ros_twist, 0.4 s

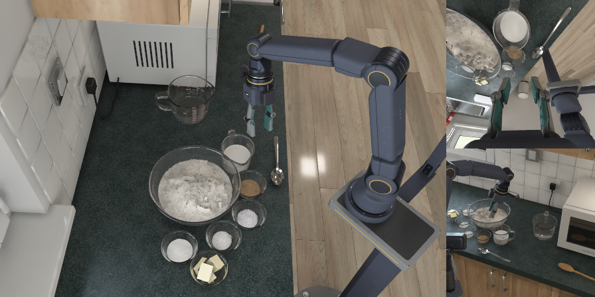R 416 130 220, -28 16 -95, -27 -96 -8, 40. Camera -53 741 1182, 41 -42 -81, -68 -74 4

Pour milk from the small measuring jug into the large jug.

twist: {linear: {x: 0.068, y: -0.040, z: -0.172}, angular: {x: 0.16, y: 0.37, z: -0.34}}
gripper: {position: 0.040}
